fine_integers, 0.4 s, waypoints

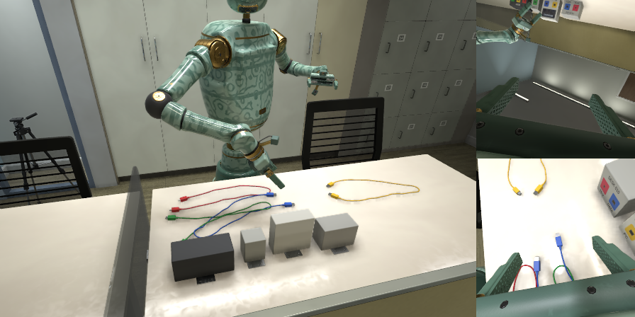R 416 -314 144, 46 44 -77, 69 -72 0, 110. L 346 205 358, 44 -90 -7, 90 44 -4, 110. Base. Camera 822 -1080 685, -53 70 -48, 80 60 0
41567,-31395,14381,-25501,-10183,-9081,11000,34640,20498,35776,8827,14729,-8759,11000,0,0,0

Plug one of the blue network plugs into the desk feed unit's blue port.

41621,-31364,13251,-25566,-10123,-9031,11000,34682,20510,35815,8827,14728,-8758,11000,14,-26,6
